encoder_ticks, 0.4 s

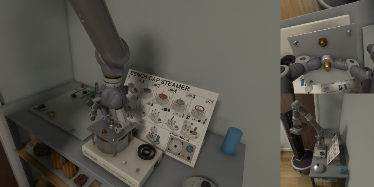R joints 38 35 38 123 -47 40 -83, 498 -32 934, -1 2 -100, -17 99 2, 21, tips 0 -23 157, 30 95 176, 0 21 159, -30 99 175. Torso joints 834. Base. Camera 282 -511 1342, 51 73 -45, 84 -54 7
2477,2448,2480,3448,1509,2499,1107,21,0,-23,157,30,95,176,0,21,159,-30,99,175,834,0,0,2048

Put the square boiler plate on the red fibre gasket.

2462,2464,2462,3449,1495,2479,1128,6,0,-5,147,30,95,176,0,-8,141,-30,99,175,834,0,0,2048
